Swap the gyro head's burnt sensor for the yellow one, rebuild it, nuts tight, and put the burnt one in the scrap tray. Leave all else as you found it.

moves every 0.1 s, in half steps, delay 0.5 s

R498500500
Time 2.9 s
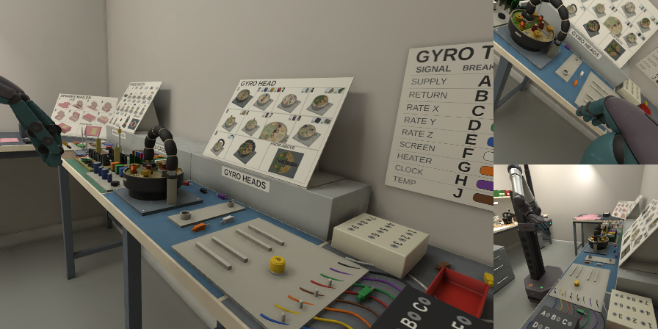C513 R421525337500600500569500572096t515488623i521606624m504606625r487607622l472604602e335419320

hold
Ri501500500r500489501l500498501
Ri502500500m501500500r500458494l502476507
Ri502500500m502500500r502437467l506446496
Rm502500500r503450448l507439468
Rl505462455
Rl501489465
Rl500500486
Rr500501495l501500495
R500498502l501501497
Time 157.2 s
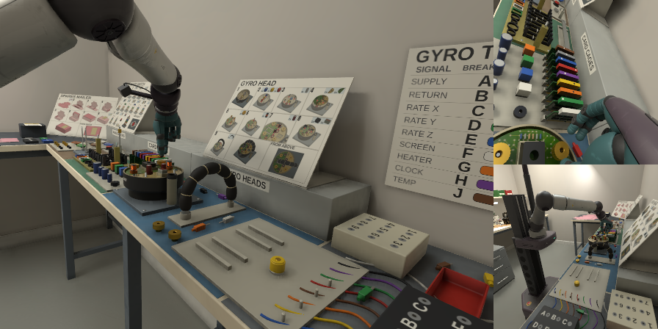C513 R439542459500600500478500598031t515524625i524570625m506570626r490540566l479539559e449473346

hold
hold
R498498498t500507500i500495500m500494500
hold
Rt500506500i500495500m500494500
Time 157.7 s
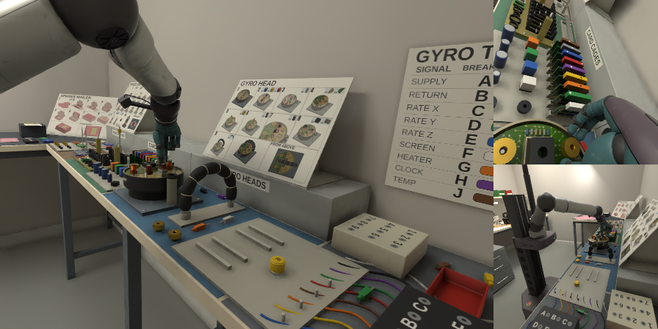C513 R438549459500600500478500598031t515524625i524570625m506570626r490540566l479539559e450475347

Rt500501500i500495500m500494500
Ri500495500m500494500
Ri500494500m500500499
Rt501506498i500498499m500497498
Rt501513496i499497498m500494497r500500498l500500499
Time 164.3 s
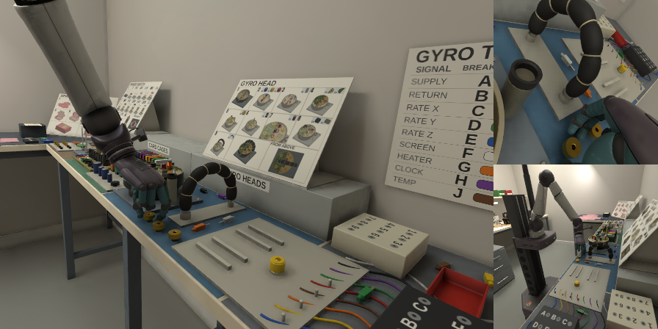C513 R448568401500600499595500470032t515523624i524570625m506570626r490541565l478540558e408442362

R462382563500548500500t500505500i500495500m500494499e480492499
R441414598500574502500t500504500i500495500m500494499
R426450624500594502500t500504500i500494500m500494500
R416474637498602502500t500505500i500494500m500496500
R412486641498606502500t500505500
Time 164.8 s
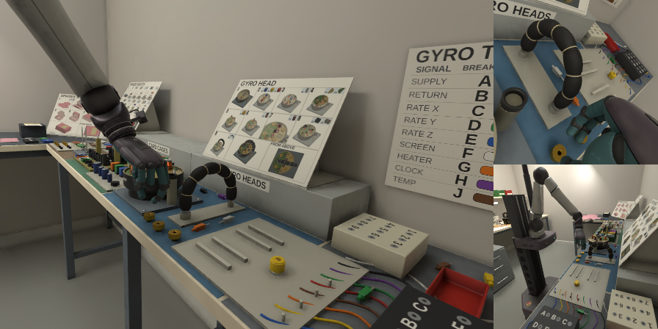C513 R448554402500600500594500467023t515528624i524566625m506565626r490541566l479539560e401437355

R416494633498604500500t500502499i499498499m500498499
R431508610498588500500t500509497i499495498m500495498r500500498l500501498e492586626
R450518579500564500500t500501500i499500500m500500501r500499500l500501500e477568597
R471516545500536500500i500501501m500501501e478540557
Rr500500501l500500501
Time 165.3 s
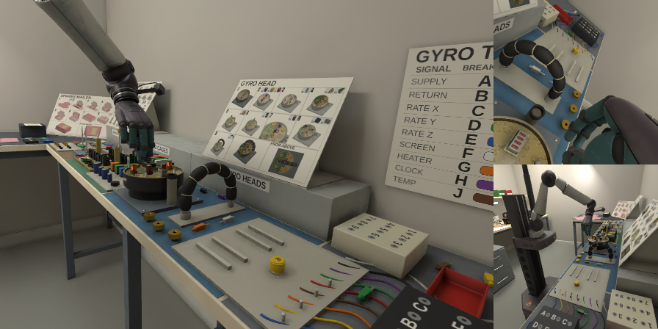C513 R435538425500600500559500420008t515534625i524558626m506557625r490541566l479539560e403442367

hold
hold
R500500498
hold
R500500498
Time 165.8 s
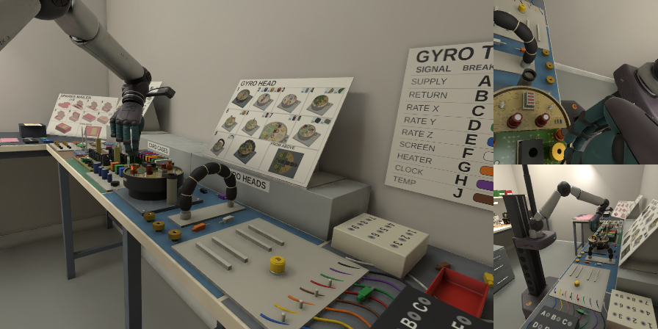C513 R423540445500600499511499401003t515538624i523556625m506556625r490540566l479540559e402457391

R502518498e492506508
R504544498e481512519
R502556496502466500500e460500515
R500546496502420500500
R498524496502382500500
R498522498500364500500
R496522500500358500500i501503501m500503501
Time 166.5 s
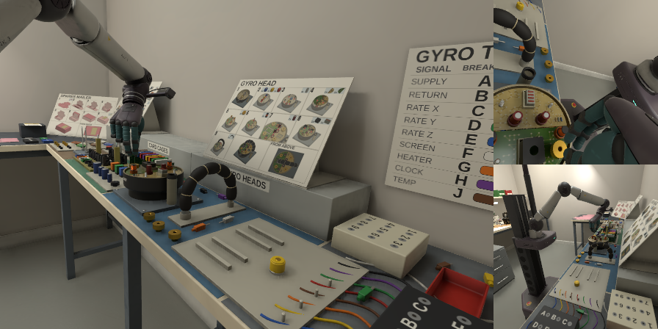C513 R423541445500600499510500401004t515537624i523556626m507556625r490540566l479539560e401458392

R496520498498356500500i502505502m500504502
R494520498498356502500t500501500m500505502e495444412
R496520496498356502500i502507503e511452408
R496518496498356502500m500505503e517458407
R498516494498356500500i502509503m501506503e517466413
